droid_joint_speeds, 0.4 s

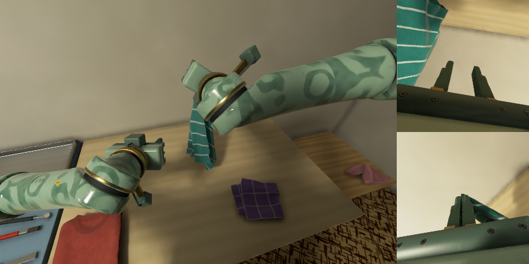R joints 114 21 -103 118 53 -99 -13, 554 -10 1221, 96 16 -21, 1 -84 -55, 2. L joints 61 38 -71 141 50 -126 123, 462 128 1076, 88 -4 -48, 2 100 -4, 37. Torso joints 361. Base. Head 0 42. Camera 142 0 1404, 74 0 -67, 0 -100 0

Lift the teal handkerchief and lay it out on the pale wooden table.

[0.21, -0.08, -0.08, -0.06, 0.09, -0.02, -0.50, 1.00, -0.16, -0.02, -0.61, -0.06, -1.31, 0.37, 0.00, 0.70, 0.000, 0.000, 0.000, 0.000, 0.00, 0.00]
